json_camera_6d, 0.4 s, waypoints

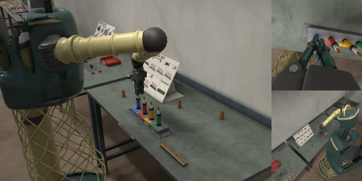R 23 6 1857, 5 90 43, 37 38 -85, 8. Base. Camera 957, -5 -90 -43
{"arm": {"position": [0.023, 0.006, 1.857], "rotation": [0.928, -0.203, 0.312, 0.369, 0.383, -0.847], "gripper": 0.008}, "base": [0.000, 0.000, 0.000]}

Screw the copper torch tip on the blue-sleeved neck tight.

{"arm": {"position": [0.024, 0.009, 1.852], "rotation": [0.990, 0.008, -0.143, -0.133, 0.428, -0.894], "gripper": 0.000}, "base": [0.000, 0.000, 0.000]}
